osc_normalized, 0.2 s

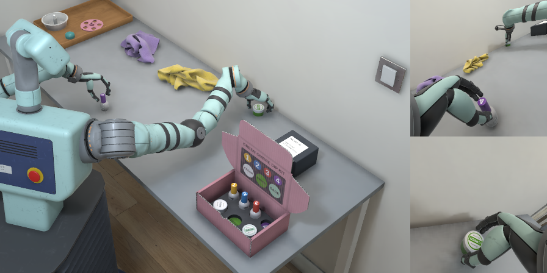R 681 -538 788, 27 2 -96, 8 -100 0, 55, tips 13 6 105, 18 73 106, 4 73 105. L 556 29 821, -14 -39 -91, -83 54 -10, 33, tips 13 -17 104, 18 -62 105, 4 -63 105. Base. Camera -915 -773 2070, 72 20 -67, 26 -96 0

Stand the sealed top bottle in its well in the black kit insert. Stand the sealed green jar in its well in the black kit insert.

[0.003, 0.000, -0.010, 0.000, 0.000, 0.000, -0.37, 0.000, 0.000, 0.000, 0.000, 0.000, 0.000, 0.000, 0.000, 0.000, 0.000, -0.003, -0.011, 0.000, 0.000, 0.000, 0.17, 0.000, 0.000, 0.000, 0.000, 0.000, 0.000, 0.000, 0.000, 0.000, 0.000, 0.000, 0.000]
